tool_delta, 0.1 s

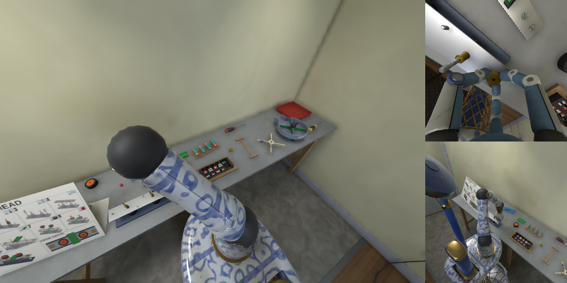R -252 713 322, -7 100 -3, 80 7 60, 22, tips 0 -21 146, 11 10 144, -18 11 146. Base. Camera 804, 0 74 67, 100 0 0

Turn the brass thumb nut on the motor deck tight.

R500500500500500500505t500497500i502502500m498502500 B500500500
